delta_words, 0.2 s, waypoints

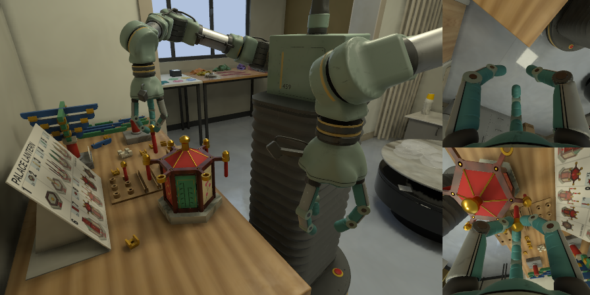R -209 253 708, 0 100 1, -93 0 35, 14, tips 0 -13 146, 14 8 146, -14 9 146. L 165 292 340, 0 100 0, -9 0 100, 40, tips 0 28 146, 24 -14 146, -24 -14 146. Base. Camera 532, -1 41 91, 100 2 0

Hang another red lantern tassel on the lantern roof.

R right 35 near 105 tipnear 1 cw 1 open 13t500529480i465480469m535479469 L right 0 tipaway 0 close 1t500500500i501500500m500500500 B500500500
